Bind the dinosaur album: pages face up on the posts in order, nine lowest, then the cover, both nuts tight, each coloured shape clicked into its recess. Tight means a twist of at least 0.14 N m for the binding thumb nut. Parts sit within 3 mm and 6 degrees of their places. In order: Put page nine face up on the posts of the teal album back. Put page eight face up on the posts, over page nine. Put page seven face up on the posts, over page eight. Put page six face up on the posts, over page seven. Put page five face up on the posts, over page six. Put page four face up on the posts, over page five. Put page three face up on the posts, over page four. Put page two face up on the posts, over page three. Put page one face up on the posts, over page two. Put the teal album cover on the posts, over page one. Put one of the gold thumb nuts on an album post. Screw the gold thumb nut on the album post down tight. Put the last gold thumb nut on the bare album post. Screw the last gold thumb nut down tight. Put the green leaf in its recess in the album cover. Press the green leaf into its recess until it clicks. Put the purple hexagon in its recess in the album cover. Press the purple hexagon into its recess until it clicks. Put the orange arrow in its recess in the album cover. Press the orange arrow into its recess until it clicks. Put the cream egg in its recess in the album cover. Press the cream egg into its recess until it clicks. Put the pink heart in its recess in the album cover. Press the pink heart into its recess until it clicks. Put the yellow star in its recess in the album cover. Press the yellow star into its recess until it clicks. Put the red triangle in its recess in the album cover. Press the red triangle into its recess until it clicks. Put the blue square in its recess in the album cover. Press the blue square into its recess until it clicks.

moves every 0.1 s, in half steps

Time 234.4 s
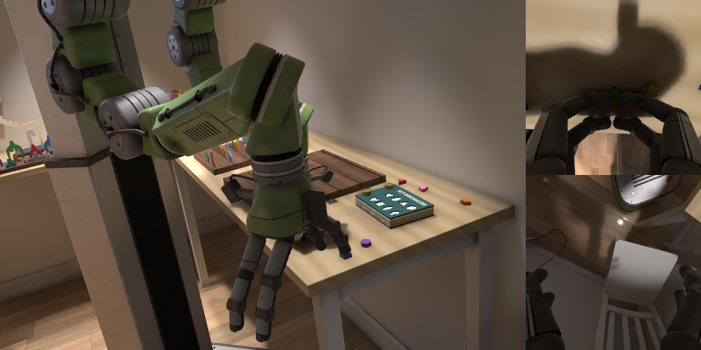C519 R498581376500600500559500581126t519406633i518594634m482595634r482406634e446533430 L500615473491599496543500410010t519515630i518488631m482491630r482507631e464551540

L498498501m500504500
L498496501m500504500
L498496501t500497499i500503499m500502499r500497498
L498494501t500494498i500508496m500506496r500493495
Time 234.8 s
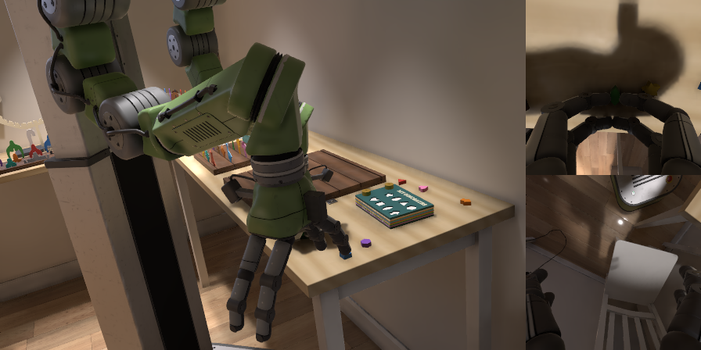C519 R498581376500600500559500581126t519406633i518594634m482595634r482406634e446533430 L500614473491599496543500410009t519514630i518489630m482493631r482506631e464551540

L500488503t500494500i500505500m500503499r500498499
L500470503t500498500i500502499r500497499
L501450502499494498500t499495497i500507496m500507497r500493496
L514440504500472500500t499493495i500512492m500511493r500488493
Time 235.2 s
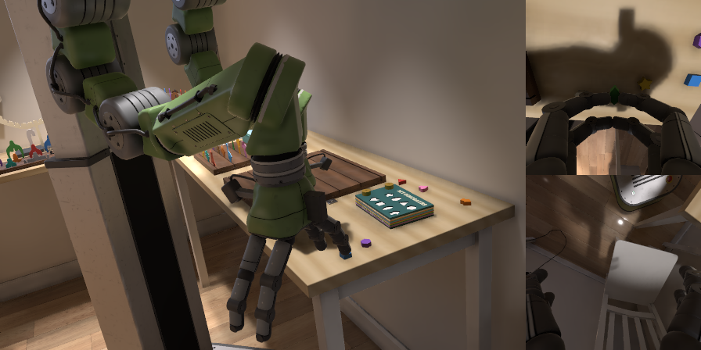C519 R498581376500600500559500581126t519406633i518594634m482595634r482406634e446533430 L500607473491599495547499412008t518513631i518489631m482493631r482505631e464550540

L532444508500444500500t500492494i500513492m500512492r500487491
L547466511500420500500t500490494i500514492m500513492r500487492
L556488512500406500500
L558498512501400502500
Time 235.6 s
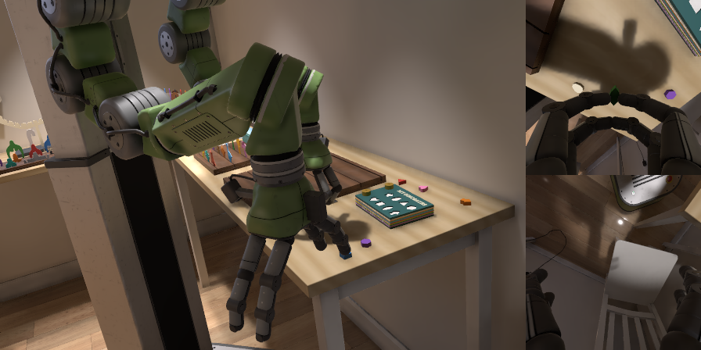C519 R498581376500600500559500581126t519406633i518594634m482595634r482406634e446533430 L511601475495599491589500454008t518513631i518489631m482493630r482505631e464546539

L558498512500398500500
L560500514502398499500
L560500514502398499500
L560500514500398500500
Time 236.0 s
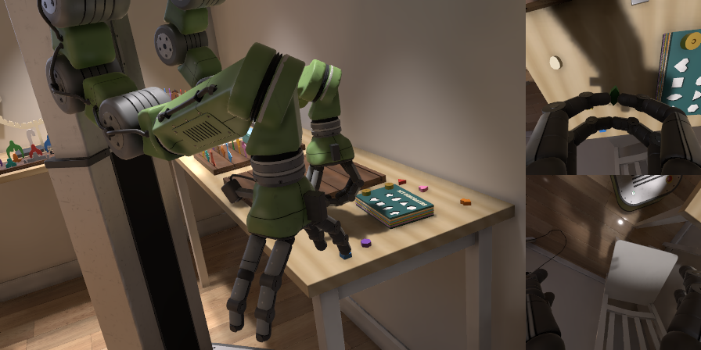C519 R498581376500600500559500581126t519406633i518594634m482595634r482406634e446533430 L524601477502600490596501528008t518513631i518489631m482493630r482505631e466545536

L561498513499398498500
L561498513502398499500
L563498511502398499500
L563498511500398497500
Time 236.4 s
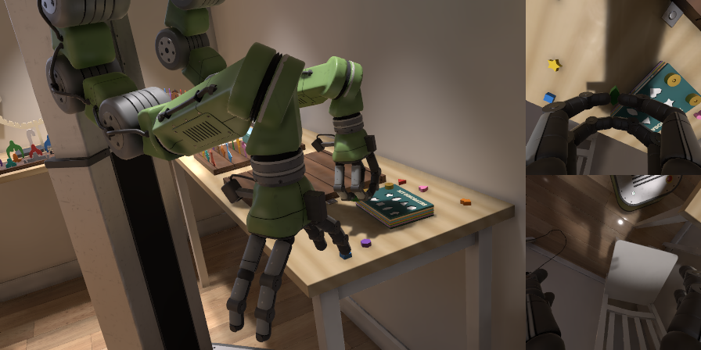C519 R498581376500600500559500581126t519406633i518594634m482595634r482406634e446533431 L538601480508600495550500586008t518513631i518489631m482493630r482505631e472542532

L564498513499398498500
L563498511500400500500
L557500511500408500500
L542510510502432499500
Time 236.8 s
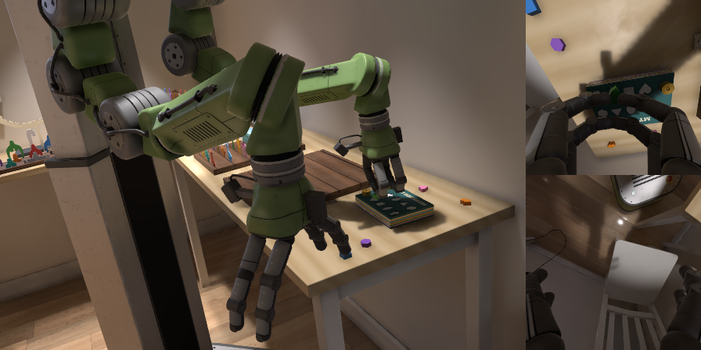C519 R498581376500600500559500581126t519406633i518594634m482595634r482406634e446533431 L552601482509600501483500598008t518513631i518489631m482493630r482505631e481539526

L523518507500460497500
L508514504499484498500
hold
L498500501500500500500
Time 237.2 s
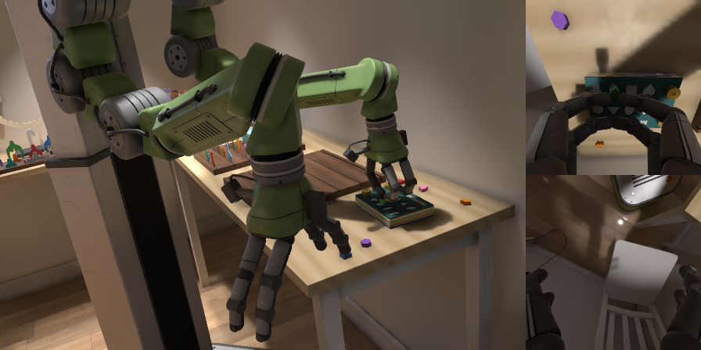C519 R498581376500600500559500581126t519406633i518594634m482595634r482406634e446533431 L554604483509600502471500596008t518513631i518489631m482493630r482505631e484539525

hold
Li499514492
Li499514492
Li499514492
Li498514492
Li498514492
Li498514492
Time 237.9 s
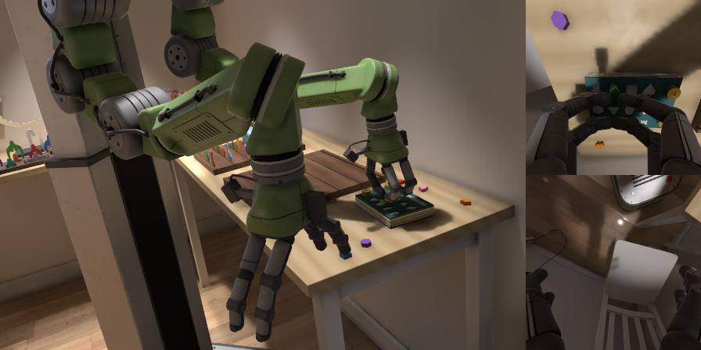C519 R498581376500600500559500581126t519406633i518594634m482595634r482406634e446533431 L554604483509600503471500596008t518513631i518489631m482493630r482505631e484539525

Re498490501 L500504503500494500500i498514492e502488499
L501512504500482500500i498514492e503490498
L501518504499478498500i498514492
L498522504500486500500i498514492
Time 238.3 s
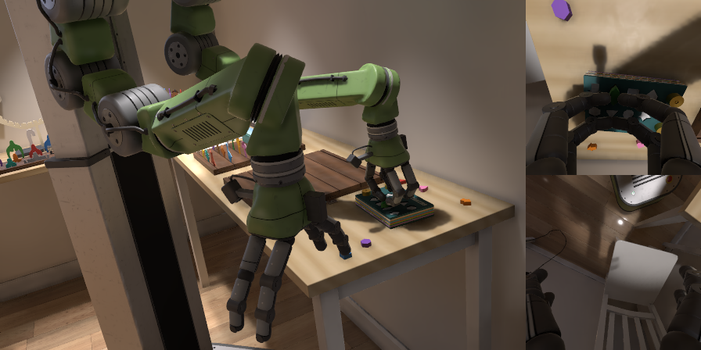C519 R498581376500600500559500581126t519406633i518594634m482595634r482406634e445532431 L554607484509600504461500592008t518513631i518489631m482493630r482505631e484538524

L500516503500494500500i498514492
Li498514492
Li498514492
Li498514492
